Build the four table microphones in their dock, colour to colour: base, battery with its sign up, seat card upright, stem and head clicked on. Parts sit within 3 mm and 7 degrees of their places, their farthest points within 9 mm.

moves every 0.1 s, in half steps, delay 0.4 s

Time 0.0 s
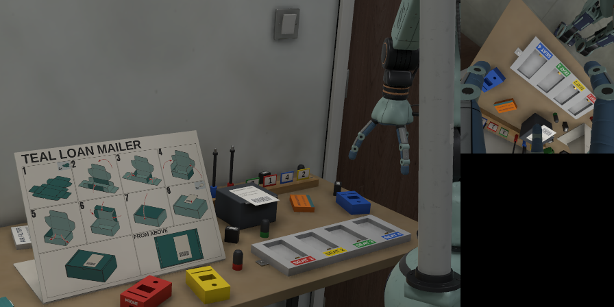C517 R599621650500600500433500426142t500418647i571541647m429541647e601499587

hold
R501506498
R503522499e498522499
R503538499e499542497
R503548497e499552497
R500544500e498546499
R497544503e497544501
R497542503e498542499
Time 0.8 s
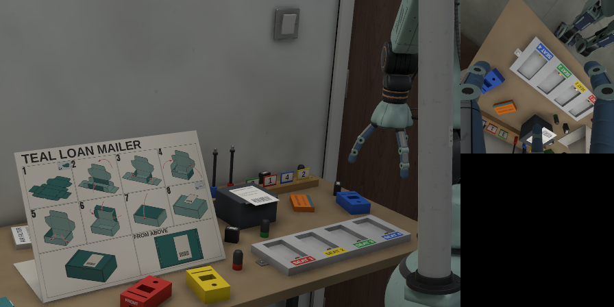C517 R599626650500600500433500426142t500418647i571541647m429541647e601503588

R499534502e499540496
R500520500e499534489
hold
hold
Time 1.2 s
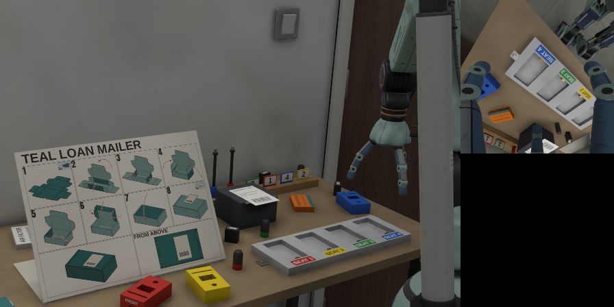C517 R599636650500600500433500426142t500418647i571541647m429541647e600513588

R497500501
hold
hold
R498504514t500511500i491495500m509495500
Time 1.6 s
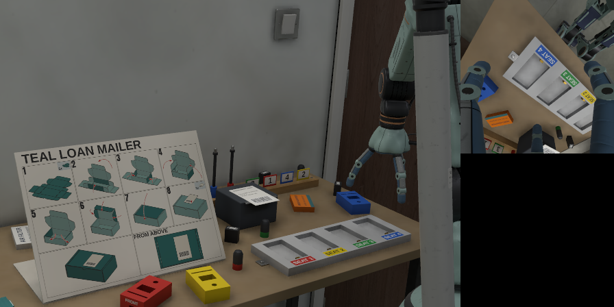C517 R599638650500600501433500426142t500418647i571541647m429541647e600517586

R494506532500504500500t500512500i490494500m510494500
R488510555500512500500t500511499i491495499m509495499
R484512575500520500500t500507499i491495499m509495499
R480516592500528500500t500506500i490494500m510495500
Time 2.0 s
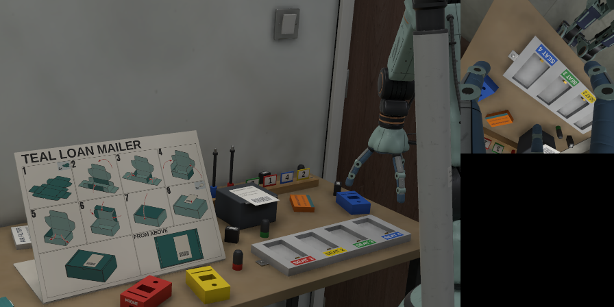C517 R599638651500600501433500426142t500421647i568539647m432539647e600517587

R478518600500532500500t500505500i489494500m511494500
R477520602500534500500t500506500i495497500m505497500
R475522601502534501500t500507500i496498500m504497500
R478528594502532501500i499500500m501499500
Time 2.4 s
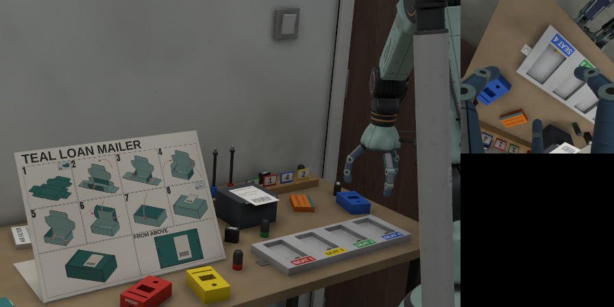C517 R595640667500600500423500436113t500434646i555532646m445532646e598523600

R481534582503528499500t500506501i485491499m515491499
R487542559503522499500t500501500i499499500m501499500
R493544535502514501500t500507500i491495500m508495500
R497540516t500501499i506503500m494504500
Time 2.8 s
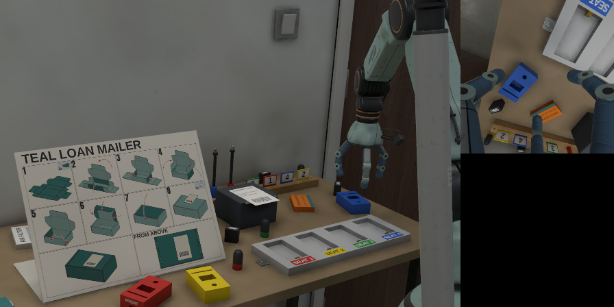C517 R590645689500600499410499457098t500442647i549528647m451528647e596535617

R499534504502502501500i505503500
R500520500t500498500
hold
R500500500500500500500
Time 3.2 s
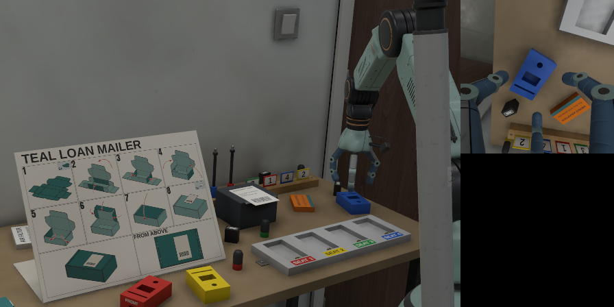C517 R588654698500600499405500468084t500447647i542524647m458524647e595544626

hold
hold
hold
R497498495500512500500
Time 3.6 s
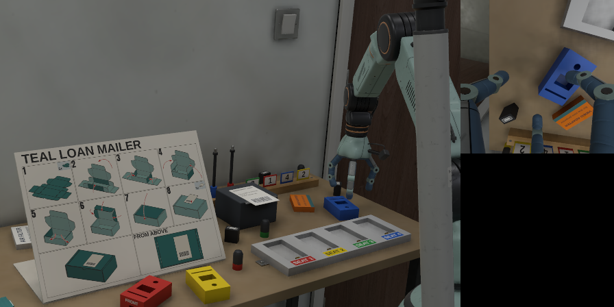C517 R588657698500600500405500469094t500445647i547527647m453528646e595545627

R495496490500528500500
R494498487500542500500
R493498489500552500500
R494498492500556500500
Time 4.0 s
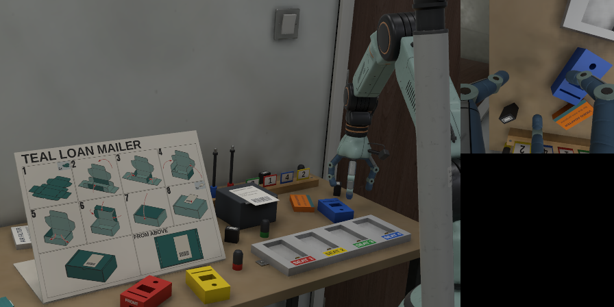C517 R588657698500600500404500472094t500445647i548527647m453528646e595545627

R496498492500558500500
R496498492500558500500
R496498492500558500500
R496498492500558500500
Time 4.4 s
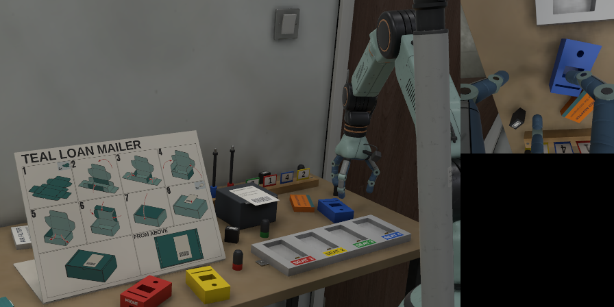C517 R586656695500600500400500508094t500445647i548527647m453528646e594543625

R496498492500558500500
R496498492500558500500
R494498492500558500500
R494498492500558500500
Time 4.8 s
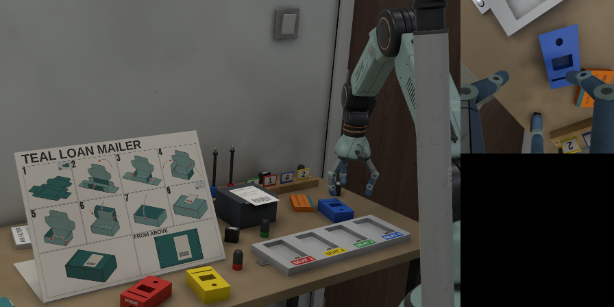C517 R585656693500600500414500551094t500445647i548527647m453528646e594542624

R494500492500556500500
R496500492500556500500
R496500492500558500500
R494500492500558500500
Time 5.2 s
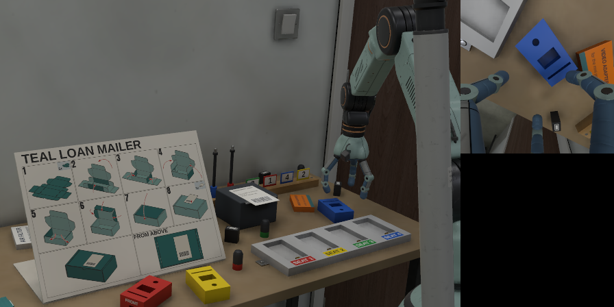C517 R584655692500600500444500583094t500445647i548527647m453528646e594541623

R494500492500558500500
R496500492500556500500
R496500492500558500500
R496500492500558500500
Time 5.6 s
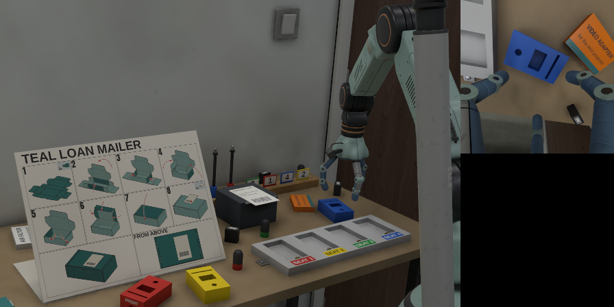C517 R583655690500600500484500599094t500445647i548527647m453528646e593540622

R496500492500558500500
R496500494500558500500
R494500494500558500500
R494500492500558500500
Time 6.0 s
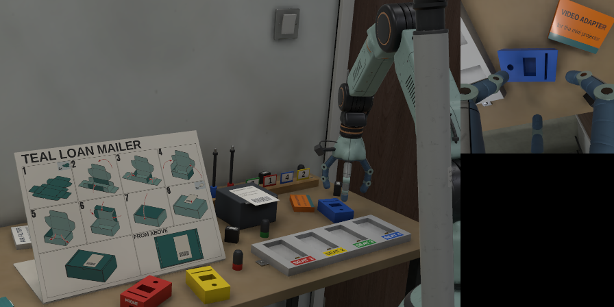C517 R582655688500600500528500596094t500445647i548527647m453528646e593539621

R494502492501556498500
R495502490500556500500
R495502490500556500500
R495502490500546500500
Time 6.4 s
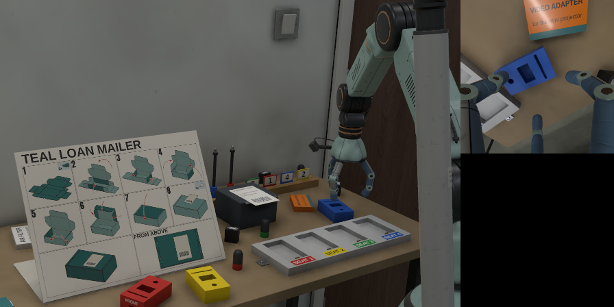C517 R581655687500600500566500575094t500445647i548527647m453528646e592539620

R495504490500534500500
R496502492500518500500
hold
R500500500
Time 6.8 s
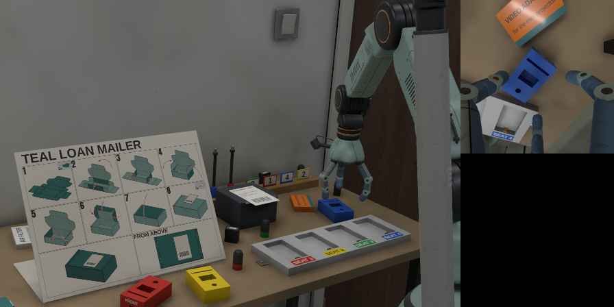C517 R580656685500600500590500543094t500445647i548527647m453528646e591538619

hold
R500502500
R500508500
R501516498
R501524498
R499528497
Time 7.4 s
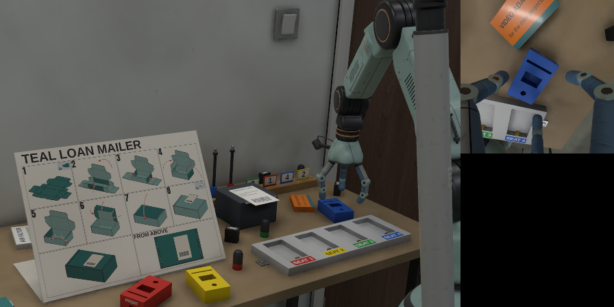C517 R580656684500600500593500536094t500445647i548527647m453528646e591538619

R498528499
R500524500t500501500i499500500m501499500
R500518500t500505500i495497500m506497500
R500510500t500503500i498499500m502498500
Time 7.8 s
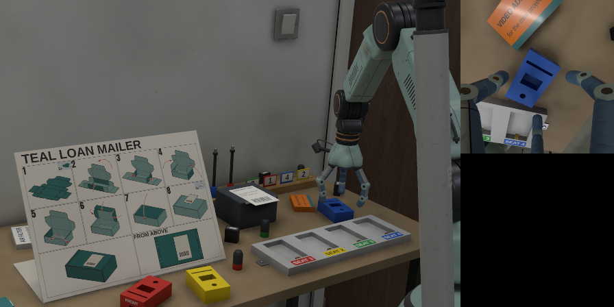C517 R580660683500600500593500536094t500445647i548527647m453528646e591540621

R500504500t500505500i494497500m506497500
Rt500499500i501500500m499500500
Rt500505500i496497500m504497500
Ri496497500m504497500
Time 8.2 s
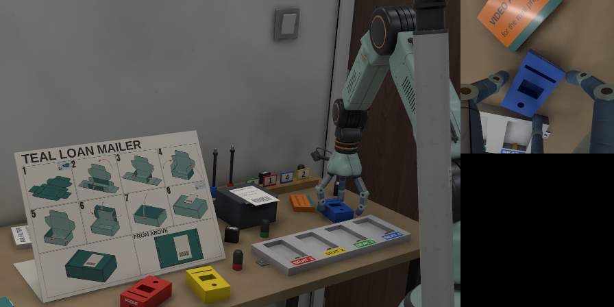C517 R580665683500600500593500536088t500448647i545526647m455526646e590542623

Rt500505500
Rt500499500i496498500m504498500
Rt500499500i496498500m500501500
Ri496498500
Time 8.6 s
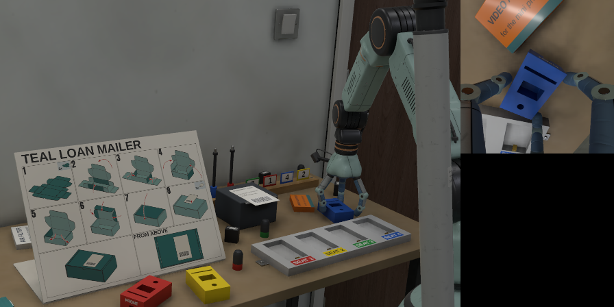C517 R580665683500600500593500536079t500452647i542524647m459523646e590542623

Ri496497500m499500500
Rt500502500i498498500m503498500
Rt500507499i493495498m509495499
Rt500512498i488493497m514492497
Rt500513498i487492496m513492497
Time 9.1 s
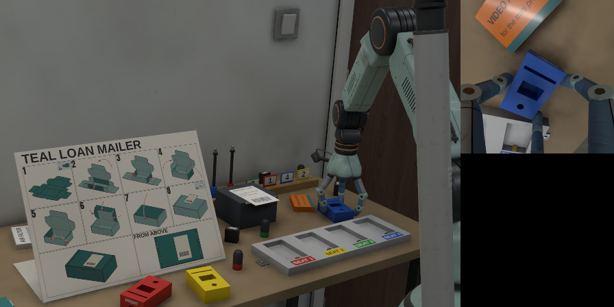C517 R580665683500600500593500536076t500452647i537522647m460523646e590542623

Rt500515498i488491497m510491498
Rt500516497i491490497m507491498
Rt500514498i493489498
Rm506490498
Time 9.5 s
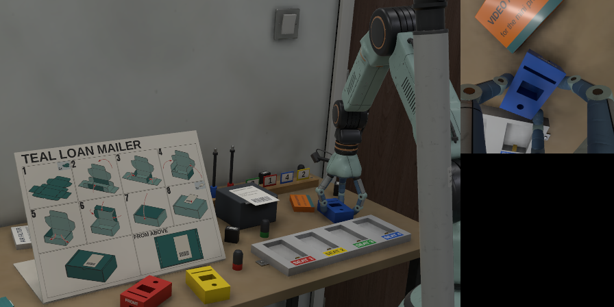C517 R580665683500600500593500536067t500453646i532521646m468521646e590542623

R500498500
R500486500i494488498m505490498
R500474500500498500500
R501464496500484500500
R504460495500468500500
R505466491500454500500i495488497m504490498
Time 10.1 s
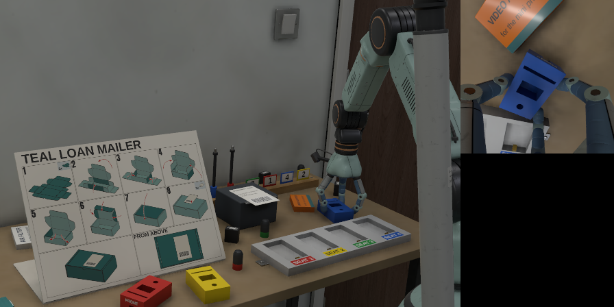C517 R580665683500600500593500536064t500453647i530520646m469520646e590542623

R506474487498446499500
R506480487498442499500
R508482488500442500500i496488497m503490498
R509484486499442502500
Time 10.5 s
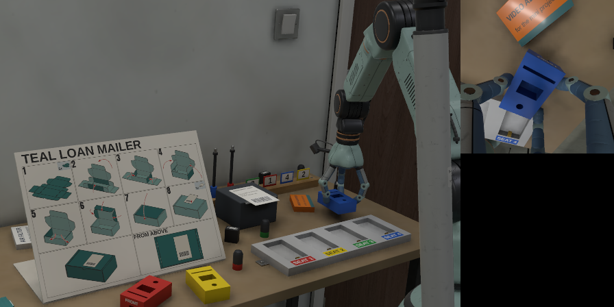C517 R580657682500600501583500555064t500453647i530519646m469520646e591537618

R508486482497444501500
R508488484500444500500
R508488484500442500500m502490499
R508490482498444499500
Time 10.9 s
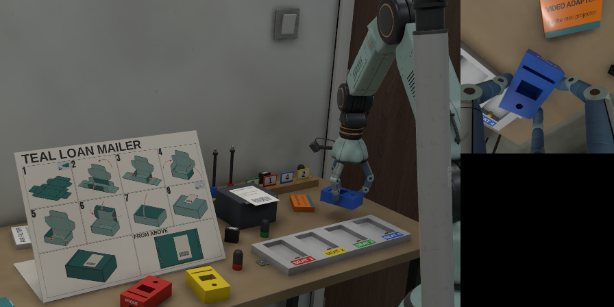C517 R582653679500600500551500586064t500452647i530519646m469519646e592534614

R510490482500442500500
R510492482499442502500
R508492482499444502500
R509492480500444500500
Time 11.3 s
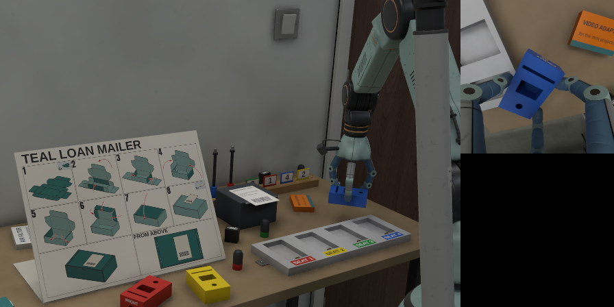C517 R584651675500600500511500599064t500452647i530519646m468519646e593531611

R511492480498442499500
R511492480498442499500
R510494482500442500500
R509496480500442500500
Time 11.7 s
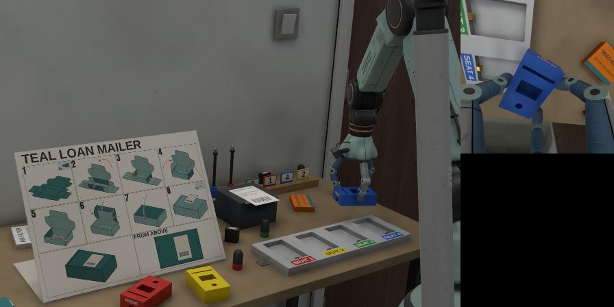C517 R586649671499600501468499595064t500452647i530519646m468519646e595528608

R509494480500444500500
R511494480500442500500
R511496480500442500500
R509496480500442500500
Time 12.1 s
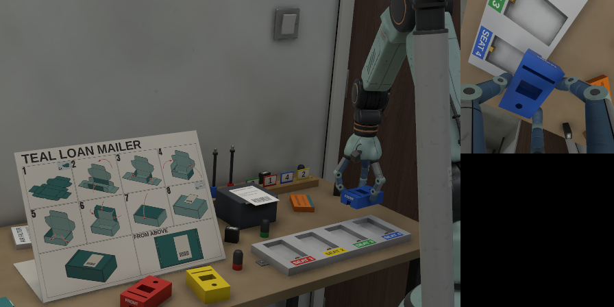C517 R588648667499600500430499572064t500452647i530519646m468519646e595526604

R509498480498444499500
R511500480498444499500
R510500482500442500500
R511500480500442500500
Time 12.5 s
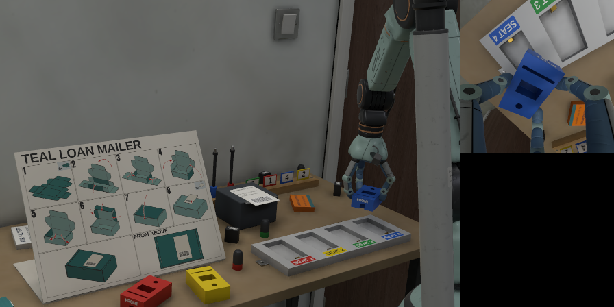C517 R590647663499600501406499535064t500452647i530519646m468519646e596524601

R511502480500442500500
R510508482500442500500
R508512484500444500500
R507522485500448500500
